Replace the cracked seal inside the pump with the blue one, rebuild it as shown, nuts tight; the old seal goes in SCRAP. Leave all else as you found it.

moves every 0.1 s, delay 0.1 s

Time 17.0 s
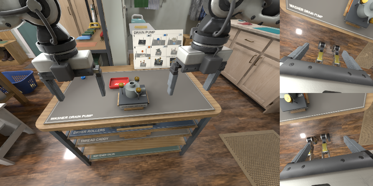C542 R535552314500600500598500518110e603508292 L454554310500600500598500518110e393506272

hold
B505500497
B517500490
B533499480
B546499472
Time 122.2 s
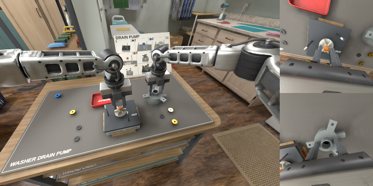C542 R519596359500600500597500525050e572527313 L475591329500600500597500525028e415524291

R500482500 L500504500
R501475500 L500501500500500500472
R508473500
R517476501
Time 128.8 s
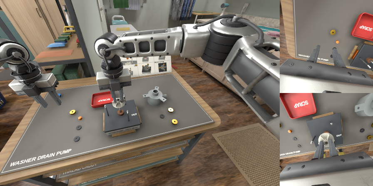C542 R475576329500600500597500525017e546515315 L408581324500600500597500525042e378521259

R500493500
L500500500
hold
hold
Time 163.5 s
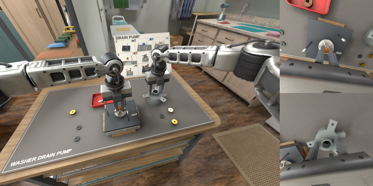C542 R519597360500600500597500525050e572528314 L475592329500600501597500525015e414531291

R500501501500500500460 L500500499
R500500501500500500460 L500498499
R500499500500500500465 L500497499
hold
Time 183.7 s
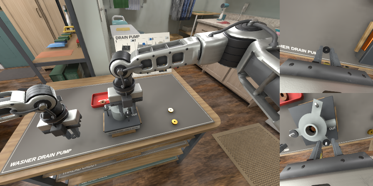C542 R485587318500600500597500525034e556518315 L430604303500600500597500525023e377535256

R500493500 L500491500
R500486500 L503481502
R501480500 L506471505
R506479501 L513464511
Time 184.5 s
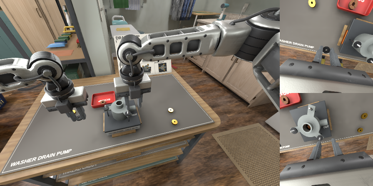C542 R497577319500600501597500525034e568513313 L444581314500600499597500525023e387525271

R552504504e547501485 L541486534
R552506504499500499503e548504482 L542490535
R552512503e544510480 L543494535
R549518503e542512478 L542497535
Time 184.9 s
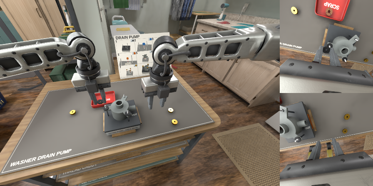C542 R519580321500600500597500525037e589515305 L462576329500600499597501525023e405523286

R546524503500500500500e538515477 L541499534
R539530503e530517480 L535503530
R530536503e519515486 L526508523
R519536502 L515513514
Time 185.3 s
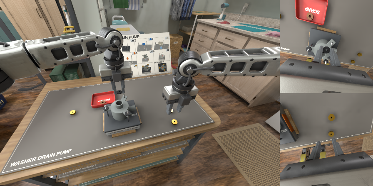C542 R536593322500600499597500525037e602522297 L477577341500600499597501525023e424524294

R510530501 L506515506
R504521500 L501513502
R501512500 L499510500
R500506500 L499507500
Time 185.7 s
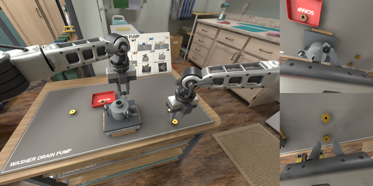C542 R539602322500600500597500525037e603526296 L479582343500600500597500525023e426526294

R500502500
hold
hold
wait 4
R500504500 L500504500
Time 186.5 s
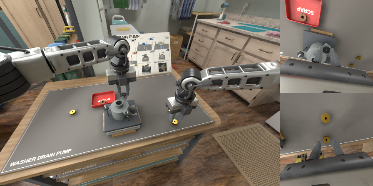C542 R539603322500600500597500525037e603526296 L479583343500600500597500525023e426527294

R500510500 L500508500
R500515500 L500509500
R500516500 L500506500
R500512500 L500503500
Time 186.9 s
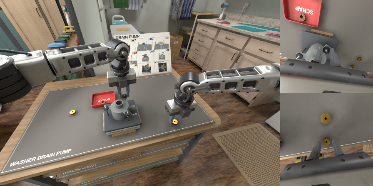C542 R539608322500600499597500525037e602528297 L479586343500600500597500525023e426528294

R500507500
R500503500 L500501500
hold
L500500500
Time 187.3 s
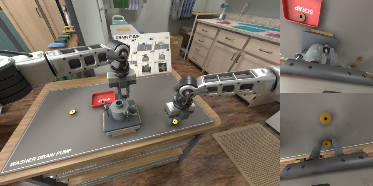C542 R539610322500600500597500525037e601529298 L479587343500600500597500525023e426528294

R500500500500500500463
hold
hold
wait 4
R500496500
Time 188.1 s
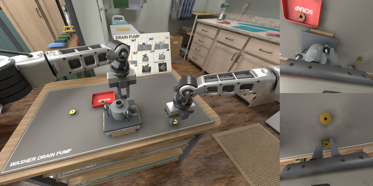C542 R539610322500600500597500525023e601529298 L479587343500600500597500525023e426528294

R500491500
R500487500
R500485500
R500487500
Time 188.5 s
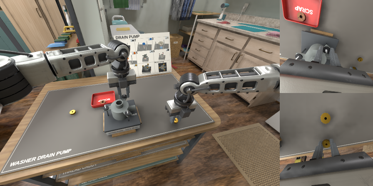C542 R539605322500600500597500525023e602527297 L479587343500600500597500525023e426528294

R500493500
R500497500
hold
hold
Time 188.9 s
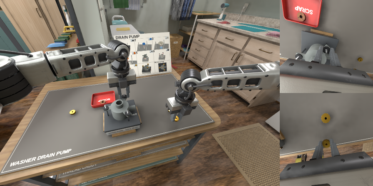C542 R539603322500600500597500525023e603527296 L479587343500600500597500525023e426528294

hold
L500500500500500500511
hold
hold
hold
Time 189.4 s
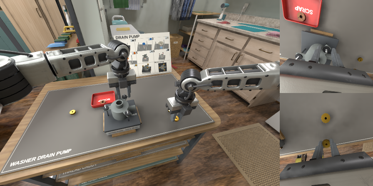C542 R539603322500600500597500525023e603527296 L479587343500600500597500525034e426528294

R500497500
R500493500
R498484500500499500500 L500497500
R495473500500497500500 L500492500
R487465499500493500500e494483504 L500486500
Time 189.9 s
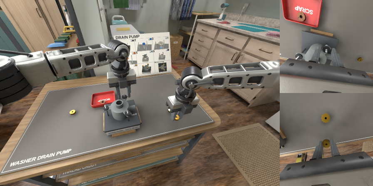C542 R538598322500600500597500526023e603524296 L479586343500600500597500525034e426528294

R477461498500488500500 L500480499
R468463498500483500500 L494480499
R460469497500479500500 L483485499
R454477497500476499500 L471491498
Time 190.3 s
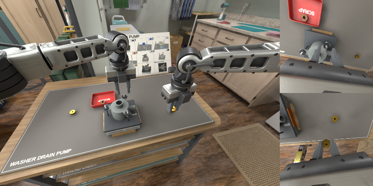C542 R527582322500600500589500545023e594517302 L477578343500600500597500525034e423524294

R451483497500474500500 L459496497
R449489496500473500500e455490520 L451500496500500500503
R448494496500473500500 L448502495
R449497497500473501500 L447504495
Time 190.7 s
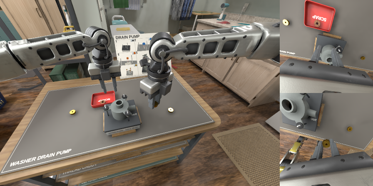C542 R506575320501600500565499576023e574513311 L459577341500600500597500525037e407524287

R453500497500475501500 L446506495
R462504497500480501500 L447509495
R474509498500486500500 L448512495
R486512499500492500500 L450516496
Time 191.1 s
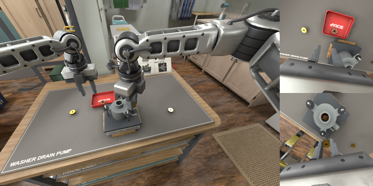C542 R487576319500600500535500594023e558515315 L436580339500600500597500525037e394526278

R495513500 L452521496
R499512500 L457528496
R501509500 L465535497
R501505500 L476535498
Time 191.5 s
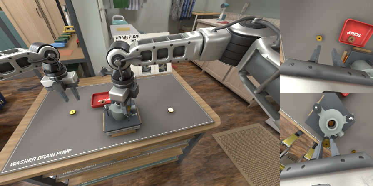C542 R485582318500600500531500595023e556518315 L416590337500600500597500525037e387531271

L488529499
L495520500
R500500500 L499513500
L500506500
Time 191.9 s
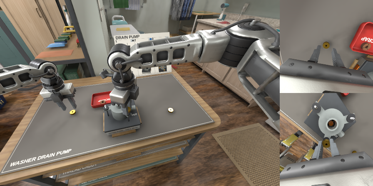C542 R485582318500600500531500595023e556518315 L411602337500600500597500525037e386536270

L500502500
hold
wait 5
R500503500 L500504500
R500506500 L500509500
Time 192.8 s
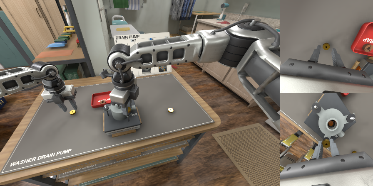C542 R485583318500600500531500595023e556518315 L411603337500600500597500525037e386536270

R500507500 L500515500
R500505500500504500500 L500517500
R500503500500523500500e499497500 L500513499
R500503500500544500500 L500507500
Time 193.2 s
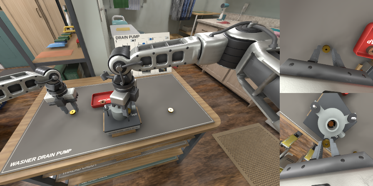C542 R485585319500600500537500593023e556518316 L411609337500600500597500525037e387539271

R500503500500554500500 L500503501
R500503500500556500500 L500502500500500500463
R500503500500556500500e499495499
R500503500500556500500
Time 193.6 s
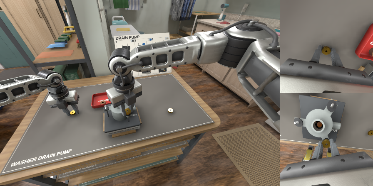C542 R485585319500600500592500539023e556517315 L411611337500600500597500525023e387539271

R500503500500556500500
R500503500500556500500 L500499501
R499503500500556500500e498494499 L500496501
R499503500500556500500 L500491500
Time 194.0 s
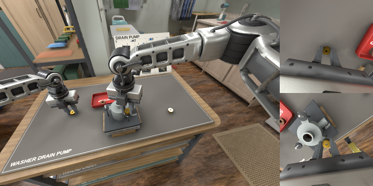C542 R485585319500600500591500459023e555514315 L411610337500600500597500525023e387539271

R499503500500557500500 L499487500
R499503500500557500500 L499485501
R499503500500556500500 L500488501
R499503500500556500500e496492498 L500493500
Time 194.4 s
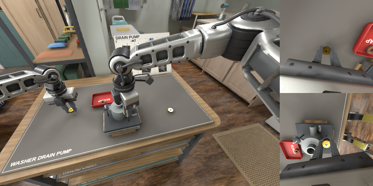C542 R485585319500600500530500405023e555512315 L411605337500600500597500525023e386537270

R499503500500556500500 Le499496499
R499503500500556500500
R499503500500556500500
R499503501500557500500
